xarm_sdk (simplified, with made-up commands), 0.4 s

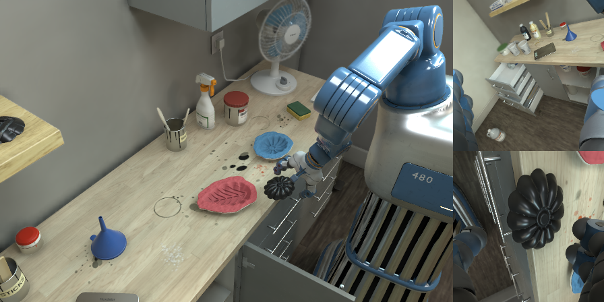R 169 -358 57, -3 -42 -91, -30 -86 40, 79, tips 0 -52 116, 15 50 117, -15 50 117. L 376 95 491, 51 -83 -23, -82 -39 -42, 115, tips 0 72 116, 15 -71 117, -15 -71 117. Camera 1006 -164 912, -67 -34 -66, -46 89 1
right.set_servo_cartesian([168.8, -358.4, 57.3, 156.0, -5.9, -16.6])
right.set_gripper_position(587)
right.move_thumb(0.0, -51.7, 116.3)
right.move_index(15.4, 50.0, 117.4)
right.move_middle(-14.8, 50.2, 117.2)
left.set_servo_cartesian([375.5, 94.8, 491.0, -118.5, -61.5, -122.9])
left.set_gripper_position(850)
left.move_thumb(0.0, 72.0, 115.6)
left.move_index(15.2, -70.7, 117.3)
left.move_middle(-15.2, -70.7, 117.3)

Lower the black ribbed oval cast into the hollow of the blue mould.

right.set_servo_cartesian([170.6, -347.4, 34.0, 140.1, -4.3, -4.5])
right.set_gripper_position(595)
right.move_thumb(0.0, -52.1, 116.3)
right.move_index(15.4, 50.7, 117.4)
right.move_middle(-14.8, 50.9, 117.1)
left.set_servo_cartesian([375.2, 94.6, 491.1, -118.4, -61.5, -123.1])
